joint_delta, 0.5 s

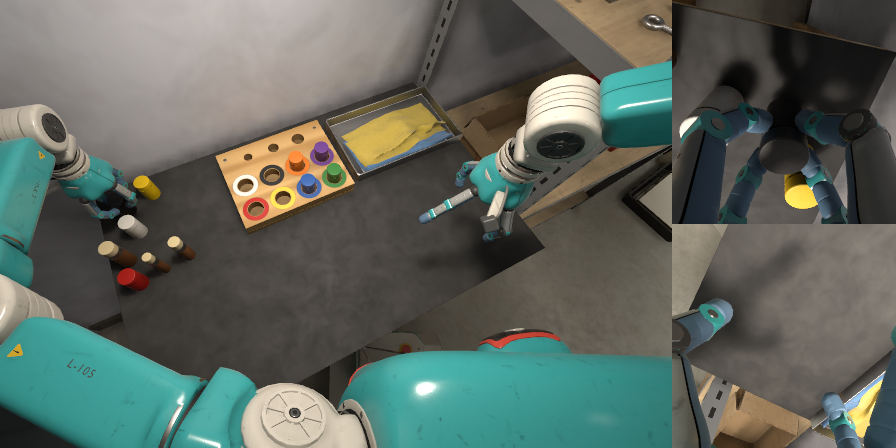R joints 137 26 -115 101 138 -54 55, 370 1 171, 1 0 -100, 95 30 1, 92, tips 0 -53 123, 96 0 108, 0 52 123, -96 0 109. L joints 44 88 -49 62 -83 81 69, 415 677 55, 1 -1 -100, 10 99 -1, 27, tips 0 20 123, 20 0 123, 0 -21 123, -21 0 123. Torso joints 398. Base. Camera 122 248 642, 41 -3 -91, 2 -100 4

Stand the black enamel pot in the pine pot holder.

R500500500500500500500501t500500500i500500500m500500500r499500499 L545531514538499562523485t500491496i487500494m500513494r512500495 B500500500
